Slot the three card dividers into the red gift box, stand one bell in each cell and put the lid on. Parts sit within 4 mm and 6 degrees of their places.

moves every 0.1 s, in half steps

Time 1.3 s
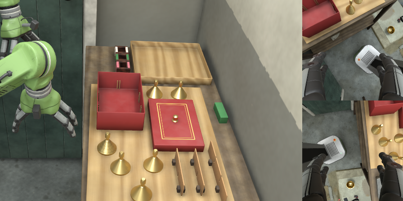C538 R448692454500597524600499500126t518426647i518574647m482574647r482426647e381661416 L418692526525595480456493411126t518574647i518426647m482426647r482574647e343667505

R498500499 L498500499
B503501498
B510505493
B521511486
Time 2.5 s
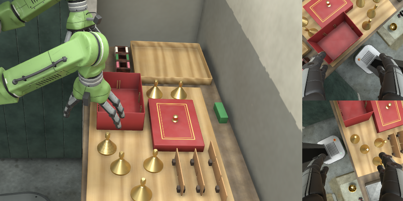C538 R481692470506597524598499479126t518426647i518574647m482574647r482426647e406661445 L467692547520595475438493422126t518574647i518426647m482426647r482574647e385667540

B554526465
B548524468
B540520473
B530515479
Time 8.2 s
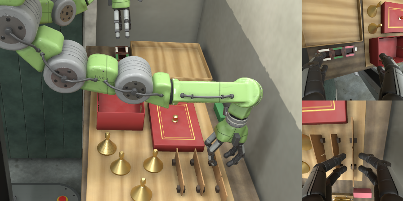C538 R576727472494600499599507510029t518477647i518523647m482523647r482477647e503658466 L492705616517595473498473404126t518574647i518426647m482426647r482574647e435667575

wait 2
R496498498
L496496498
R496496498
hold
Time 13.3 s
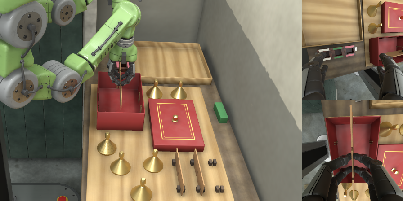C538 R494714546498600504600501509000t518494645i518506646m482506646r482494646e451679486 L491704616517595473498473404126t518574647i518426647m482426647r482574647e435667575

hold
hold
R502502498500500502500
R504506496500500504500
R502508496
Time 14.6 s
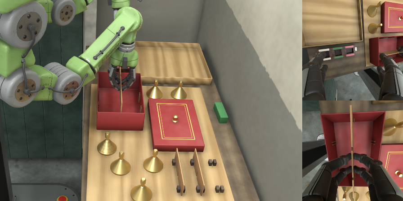C538 R494719545496600501599504509000t518494645i518506646m482506646r482494646e452681486 L491704616517595473498473404126t518574647i518426647m482426647r482574647e435667575

R498510500
R498510498
R500508498
R498508498
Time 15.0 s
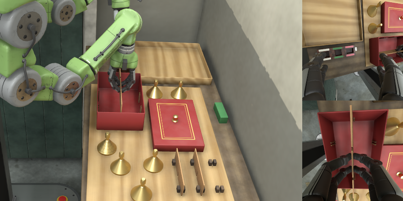C538 R494721545496600500599504509000t518494645i518506646m482506646r482494646e452682487 L491704616517595473498473404126t518574647i518426647m482426647r482574647e435667575

R498510498
R498510498
R498510498
R498510498
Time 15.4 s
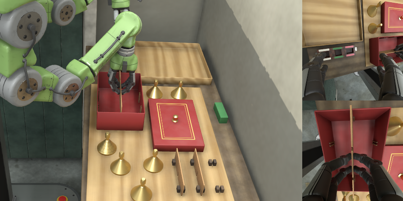C538 R494723546496600500599504509000t518494645i518506646m482506646r482494646e452683486 L491704616517595473498473404126t518574647i518426647m482426647r482574647e435667575

R498510498
R500510498
R498510498
R498510498
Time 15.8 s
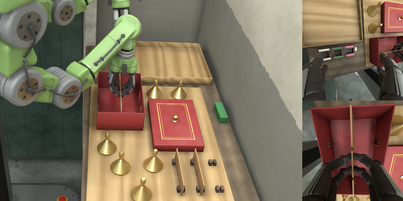C538 R494726545496600500599504509000t518494645i518506646m482506646r482494646e452685486 L491704616517595473498473404126t518574647i518426647m482426647r482574647e435667575

R498508498
R498510498
R498510498
R498510498t500524485i500463472
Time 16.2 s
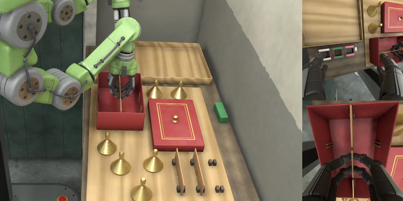C538 R494728546496600500599504509000t518494645i518506646m482506646r482494646e451686486 L491704616517595473498473404126t518574647i518426647m482426647r482574647e435667575

R498510498
R498508498
R500510498
R500510498
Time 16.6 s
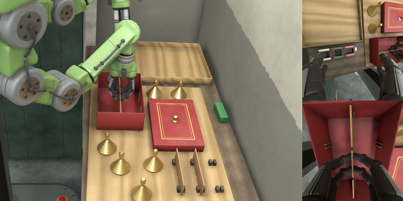C538 R494730546496600500599504509000t518494645i518506646m482506646r482494646e451687486 L491704616517595473498473404126t518574647i518426647m482426647r482574647e435667575

R498510498
R498510498
R498510498
R498508498
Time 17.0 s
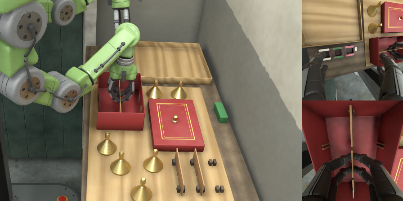C538 R494733546496600500599504509000t518494645i518506646m482506646r482494646e451688485 L491704616517595473498473404126t518574647i518426647m482426647r482574647e435667575

R498508498
R498510498
R498510498
R498506498
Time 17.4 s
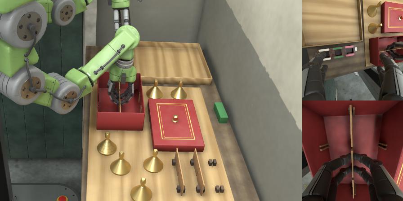C538 R494735546496600500599504509000t518494645i518506646m482506646r482494646e451689485 L491704616517595473498473404126t518574647i518426647m482426647r482574647e435667575

hold
hold
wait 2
R500502498
hold
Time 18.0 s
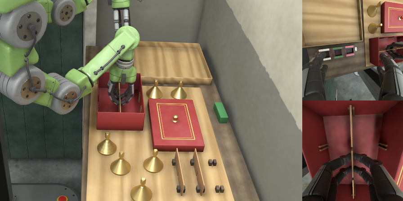C538 R494735546496600500599504509000t518494645i518506646m482506646r482494646e451689485 L491704616517595473498473404126t518574647i518426647m482426647r482574647e435667575

hold
Rt500523486i500465475m500464475r500534476
Rt500512494i500481490m500481490r500518491
Rt500499500i500499500m500499500r500501500
Ri500501500m500501500r500499500
Rt500499500i500501500m500501500r500499500
Rt500499499i500502499m500502499r500499499
Rt500497500i500503500m500503500r500498500
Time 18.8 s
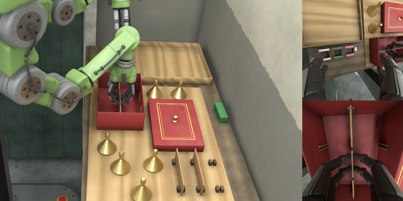C538 R494736546496600500599504509002t518491646i518509646m482509646r482491646e451689485 L491704616517595473498473404126t518574647i518426647m482426647r482574647e435667575

Rt500490500i500511500m500511500r500490500
Rt500485501i500515500m500515500r500485500
Rt500489500i500512500m500512500r500488500
Rt500495500
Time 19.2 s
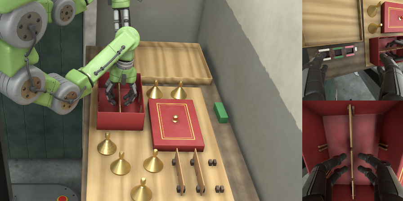C538 R494736546496600500599504509028t518477646i518522646m482522646r482478646e451689485 L491704616517595473498473404126t518574647i518426647m482426647r482574647e435667575

Rt500499500
hold
R500490498
R500478498
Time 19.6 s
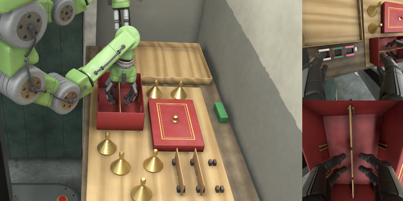C538 R494735546496600500599504509030t518477646i518523646m482523646r482477646e451689485 L491704616517595473498473404126t518574647i518426647m482426647r482574647e435667575

R502462494
R508444484
R527438466
R545444445
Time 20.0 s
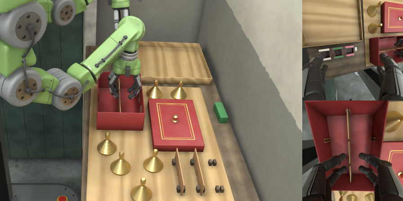C538 R498724541496600501599503509030t518477646i518523646m482523646r482477646e452685485 L491704616517595473498473404126t518574647i518426647m482426647r482574647e435667575

R559458427498500502500
R567474419
R571486415
R573494413
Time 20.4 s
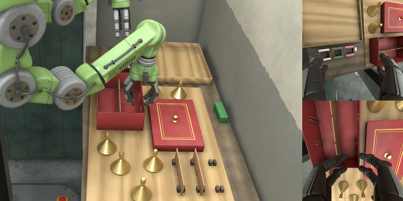C538 R513719524495600500599505509030t518477646i518523646m482523646r482477646e457680480 L492704616517595473498473404126t518574647i518426647m482426647r482574647e435667575

R573498413
R571502413
R569504415498500500500
R571506415
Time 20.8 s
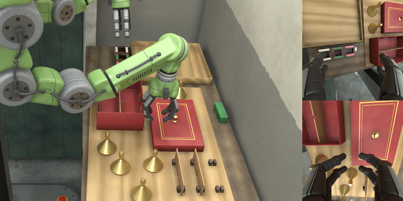C538 R528719506495600500599505509030t518477646i518523646m482523646r482477646e463678476 L491704616517595473498473404126t518574647i518426647m482426647r482574647e435667575

R571508413500500500500
R571510413500500500500
R571510413
R571510415
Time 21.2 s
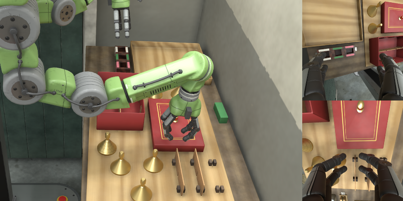C538 R544722488494600500599506509030t518477646i518523646m482523646r482477646e473677471 L492704616517595473498473404126t518574647i518426647m482426647r482574647e435667575

R569510417
R567510419498500500500
R559508429
R547506443
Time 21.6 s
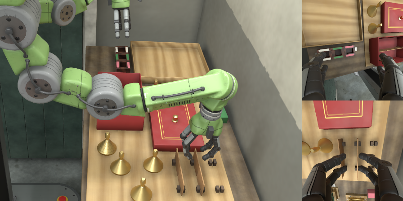C538 R558724472493600499599507509030t518477646i518523646m482523646r482477646e485673466 L492704616517595473498473404126t518574647i518426647m482426647r482574647e435667575

R529510464
R510514484
R500514498
hold
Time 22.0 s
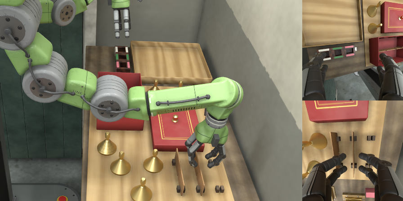C538 R561727469493600499599507509030t518477646i518523646m482523646r482477646e488673464 L491704616517595473498473404126t518574647i518426647m482426647r482574647e435667574

hold
hold
hold
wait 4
R496510500t500502500i500497500m500497500r500503500
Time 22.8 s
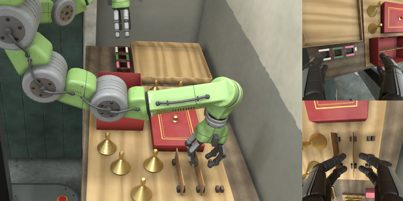C538 R561727469494600499599507509030t518477646i518523646m482523646r482477646e488673464 L491704616517595473498473404126t518574647i518426647m482426647r482574647e435667574

R496524500t500504500i500496500m500496500r500504500
R496532498m500496500
R498534498t500504500i500496500m500496500r500504500
R498528498t500504500i500496500m500496500r500504500
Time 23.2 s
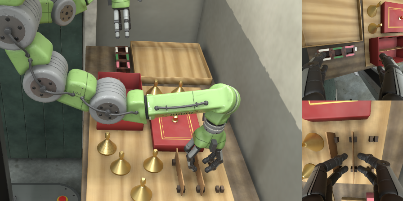C538 R560733469493600499599507509022t518481646i518519646m482519646r482481646e487675464 L492704616517595473498473404126t518574647i518426647m482426647r482574647e435667574

R498520500t500504500i500496500m500496500r500504500
R496510500t500504500i500496500m500496500r500504500
Rt500504500i500496500m500496500r500504500
Rt500504500i500496500m500496500r500504500
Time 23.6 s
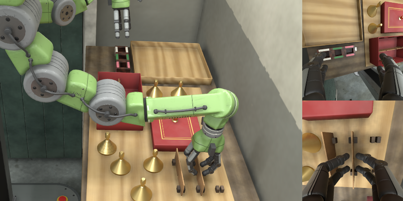C538 R560736469494600499599507509013t518486646i518515646m482515646r482486646e487676464 L492704616517595473498473404126t518574647i518426647m482426647r482574647e435667574

Rt500504500i500496500m500496500r500504500
Rt500504500i500496500m500496500r500504500
R498498498t500504500i500496500m500496500r500504500
R498488498t500504500i500496500m500496500r500504500
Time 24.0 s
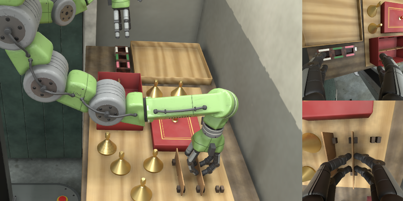C538 R560736469494600499599507509003t518491646i518510646m482510646r482490646e487676464 L492704616517595473498473404126t518574647i518426647m482426647r482574647e435667574

R498472500t500504500i500496500m500496500r500504500
R496448502502492500500t500500501i500498500m500495500r500505500
R490430510502482500500t500505498i500492497m500493497r500507497
R478424526500472498500t500515491i500477487m500478487r500522487
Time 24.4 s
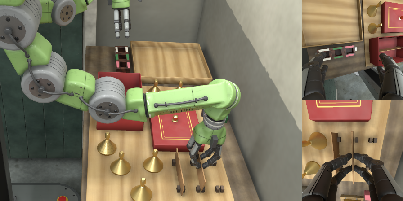C538 R559726470494600500599506515000t518492647i518509647m482508647r482492647e487674464 L492704616517595473498473404126t518574647i518426647m482426647r482574647e435667574

R463428545500464500500t500525484i500465477m500466476r500534476
R449440561502460500500t500527482i500463473m500463473r500536473
R443456571502460500500t500525483i500464474m500464474
R439470577502462502500t500525484r500535475
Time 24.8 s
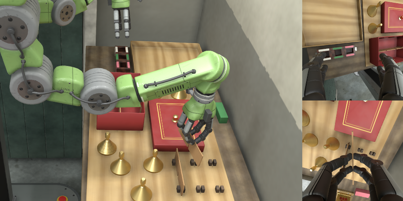C538 R550714482496600499591504541000t518495645i518507645m482507645r482494645e479671469 L491704616517595473498473404126t518574647i518426647m482426647r482574647e435667574

R437478579502462502500
R435486579502460502500
R435490579502460502500
R435494579502460502500
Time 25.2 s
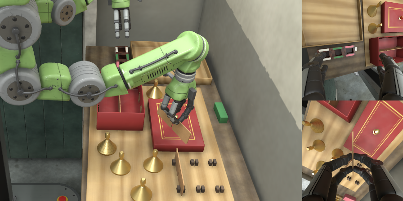C538 R537710499496600499576504565000t518495645i518507645m482507645r482494645e470670474 L491704616517595473498473404126t518574647i518426647m482426647r482574647e435667575

R437496579502460500500
R435498579502462502500
R435500579502462502500
R437502579504462502500
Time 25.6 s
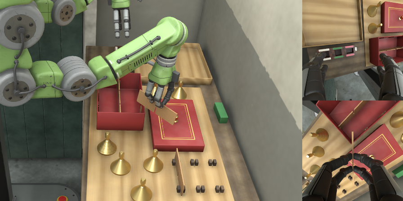C538 R524710516496600498554504584000t518495645i518507645m482507645r482494645e463670479 L491704616517595473498473404126t518574647i518426647m482426647r482574647e435667575

R437504579504460502500
R437504579502462502500
R435504577502462502500
R437504577504462502500
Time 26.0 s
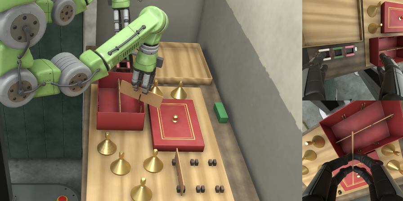C538 R510711533495600498528504596000t518495645i518507645m482507645r482494645e459671485 L491704616517595473498473404126t518574647i518426647m482426647r482574647e435667575

R437504577504462500500
R439502577502462500500
R441502573502464502500
R451502559502470502500
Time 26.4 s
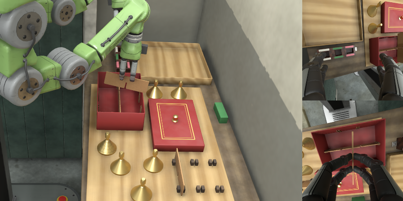C538 R498712550495600497501503600000t518495645i518507645m482507645r482494645e456671492 L491704616517595473498473404126t518574647i518426647m482426647r482574647e435667575

R463500543502478502500
R478504522502488502500
R492508506
R498508498
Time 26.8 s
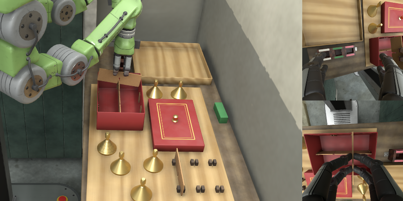C538 R493713556495600497490502599000t518495645i518507645m482506645r482494645e455671495 L491704616517595473498473404126t518574647i518426647m482426647r482574647e435667574

R500504496502500500500
hold
hold
hold
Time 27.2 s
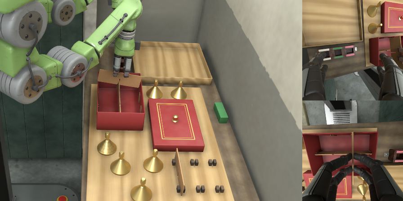C538 R493714556495600498490501600000t518495645i518507645m482506645r482494645e455672495 L491704616517595473498473404126t518574647i518426647m482426647r482574647e435667574

R500500498502500500500
R502502494504498500500
R502504494504498500500
R500506496504498500500e498500494
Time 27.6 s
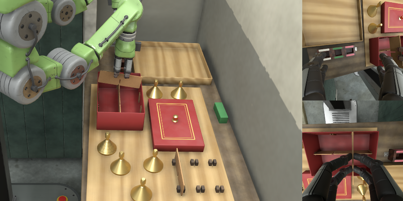C538 R493715555494600500489499599000t518495645i518507645m482506645r482494645e455673494 L491704616517595473498473404126t518574647i518426647m482426647r482574647e435667575

R500508498e498498496
R502508498
R502508498
R500508498500500496500
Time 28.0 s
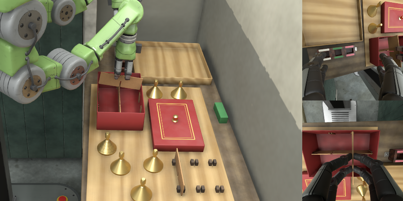C538 R494717555495600501489499599000t518495645i518507645m482506645r482494645e455673493 L491704616517595473498473404126t518574647i518426647m482426647r482574647e435667574

R496510498500500494500
R492510498500500492500
R492508496500500492500
R494508496
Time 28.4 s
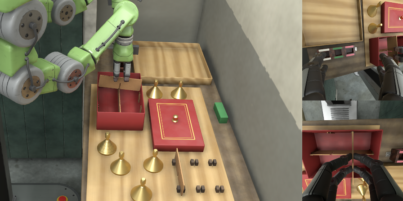C538 R493719555500600501489499599000t518495645i518507645m482506645r482494645e453675492 L491704616517595473498473404126t518574647i518426647m482426647r482574647e435667574

R498510498
R498512500
R498510498
R498510498
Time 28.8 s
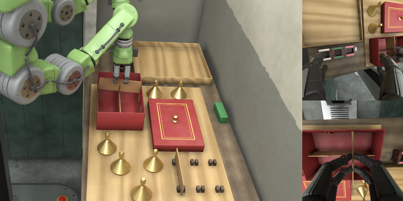C538 R493721555500600501489499599000t518495645i518507645m482506645r482494645e452677492 L492705616517595473498473404126t518574647i518426647m482426647r482574647e435667575

R498510498
R498510498
R498510498
R500510498
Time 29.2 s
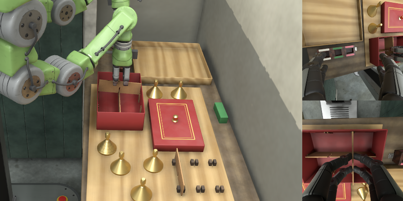C538 R493723555500600501489499599000t518495645i518507646m482506645r482494645e452678492 L491704616517595473498473404126t518574647i518426647m482426647r482574647e435667574

R500510498
R498512498
R498512498
R498498498500500500500
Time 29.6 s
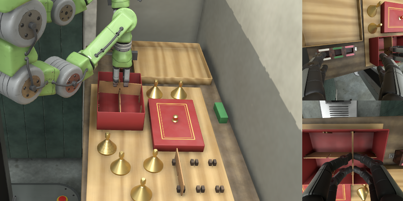C538 R493725555501600501489499599000t518495645i518507645m482506645r482494645e452679491 L491704616517595473498473404126t518574647i518426647m482426647r482574647e435667575

hold
R500500498500500502500
hold
hold
hold
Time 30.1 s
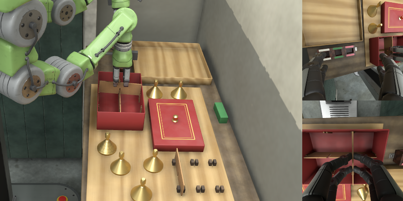C538 R493724555501600501489499599000t518495645i518507645m482506645r482494645e452679491 L491704616517595473498473404126t518574647i518426647m482426647r482574647e435667575

hold
R498496498
R498492500
R498490500
R498494500
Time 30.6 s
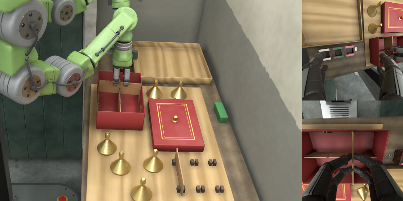C538 R493724555500600501489499599000t518495645i518507645m482506645r482494645e452678492 L492704616517595473498473404126t518574647i518426647m482426647r482574647e435667575

R498500500
R498504498
R500508498m500465476
R500512498
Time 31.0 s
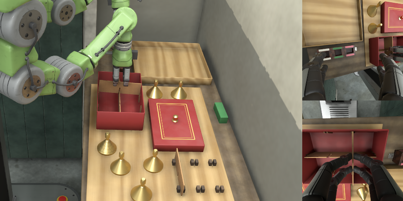C538 R493724556501600501489499599000t518495645i518507645m482506645r482494645e452678492 L491704616517595473498473404126t518574647i518426647m482426647r482574647e435667574

R498514498500502502500
R498516496
R500498496500500502500
hold
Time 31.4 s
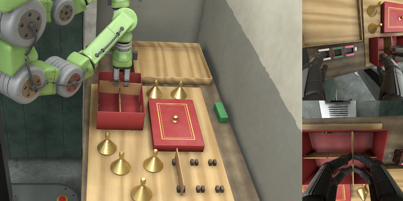C538 R493724556500600501489499599000t518495645i518507645m482507645r482495645e452679492 L491704616517595473498473404126t518574647i518426647m482426647r482574647e435667575

hold
R498500498500500500500
hold
hold
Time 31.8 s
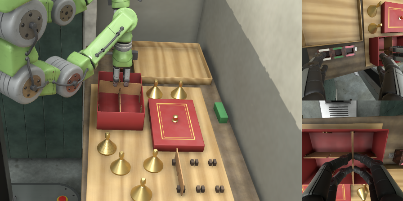C538 R493725556501600501489499599000t518495645i518507645m482507645r482495645e452679492 L491704616517595473498473404126t518574647i518426647m482426647r482574647e435667575

hold
R498498498
R498492496500502502500r500534476
R496488498
R498492498
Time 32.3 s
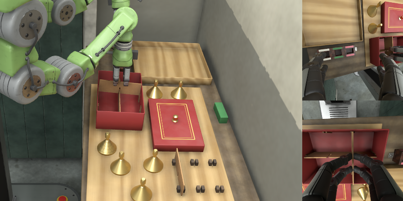C538 R493724556500600501490499600000t518495645i518507645m482507645r482494645e452678492 L492704616517595473498473404126t518574647i518426647m482426647r482574647e435667575

R498498498498500500500
R498504498
R498506498
R498508498
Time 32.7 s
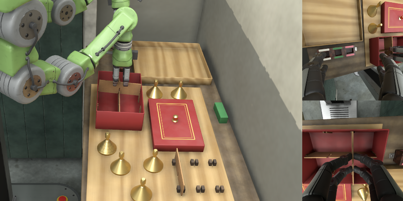C538 R493724556500600500490500600000t518495645i518507645m482507645r482494645e452678492 L491704616517595473498473404126t518574647i518426647m482426647r482574647e435667574

R498510498
R500512498
R500498498
hold
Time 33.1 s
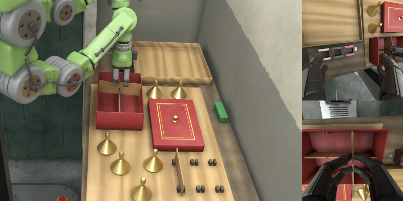C538 R493724556501600500490500600000t518495645i518507645m482507645r482494645e452679492 L491704616517595473498473404126t518574647i518426647m482426647r482574647e435667575

hold
R498500498
hold
hold
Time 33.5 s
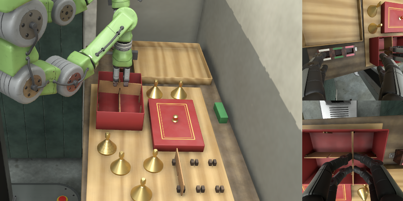C538 R493724556500600500490500600000t518495645i518507646m482507645r482494645e452679492 L492704616517595473498473404126t518574647i518426647m482426647r482574647e435667575

hold
R498496498i500463473r500534477
R498490498
R498490496502502502500
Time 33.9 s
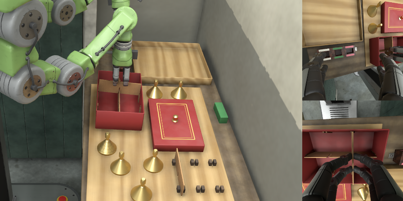C538 R493724556500600500490500600000t518495645i518507645m482507645r482494645e452678492 L492704616517595473498473404126t518574647i518426647m482426647r482574647e435667575

hold
R498500498
R498506498
R498508498
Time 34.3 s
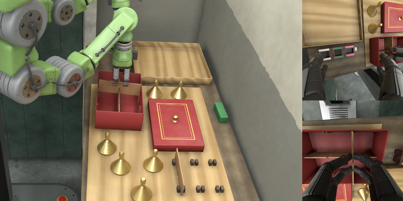C538 R493724555500600501491499600000t518495645i518507645m482507645r482494645e452679492 L491704616517595473498473404126t518574647i518426647m482426647r482574647e435667574

R498508498500500498500
R498512498
R500514498
R500498498
